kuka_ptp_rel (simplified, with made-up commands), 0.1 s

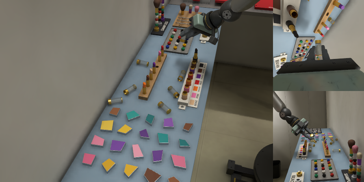R joints -31 33 -32 117 26 -12 43, 645 -23 137, 71 -25 -65, 66 56 50, 20. Torso joints 494. Base. Camera 500 1000 689, 26 -72 -64, -95 -32 -3

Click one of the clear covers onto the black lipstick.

PTP_REL {A1 -6.73, A2 1.84, A3 -5.85, A4 2.59, A5 0.76, A6 -1.77, A7 -4.73}
GRIP(0.2)
